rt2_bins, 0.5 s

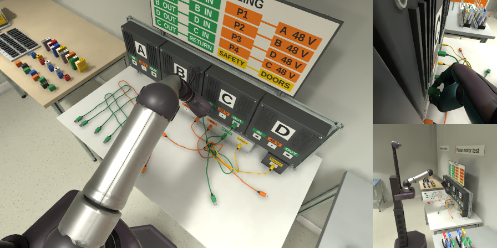R 727 83 970, 52 -1 -86, -13 -99 -6, 2, tips 12 36 123, 15 61 126, 6 45 63, -10 43 56, -22 42 51. Base. Camera 155 -194 1760, 46 32 -83, 60 -80 3

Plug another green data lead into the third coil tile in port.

0 120 126 131 128 128 128 239 120 103 138 123 156 141 128 128 128 128 128 128 128 128 128 128 128 128
